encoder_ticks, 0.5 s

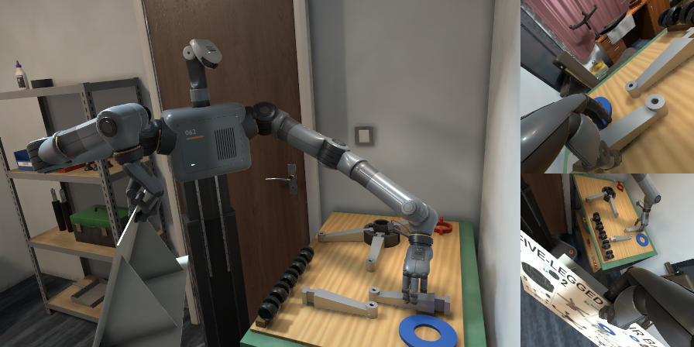R joints 53 81 -33 118 102 -99 -27, 481 -291 1235, -11 -49 -87, 18 85 -50, 0, tips 17 40 123, 24 53 125, 6 53 124, -14 43 56. L joints 46 45 -46 37 107 -54 -72, 650 394 878, 1 0 -100, -66 75 -1, 48, tips 16 -14 123, 26 -79 125, 6 -79 125, -13 -40 67. Torso joints 804. Base. Camera 1372 -295 1545, -90 33 -28, 37 92 -10
2654,2968,1674,3385,3209,926,1736,0,17,40,123,24,53,125,6,53,124,-14,43,56,2575,2555,1524,2465,3268,1438,1231,48,16,-14,123,26,-79,125,6,-79,125,-13,-40,67,804,0,0,2048

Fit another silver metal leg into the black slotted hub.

2656,2966,1674,3385,3208,924,1737,0,26,80,100,22,26,109,6,38,115,-14,43,56,2597,2505,1543,2367,3265,1427,1173,48,16,-14,123,26,-79,125,6,-79,125,-13,-40,66,804,0,0,2048
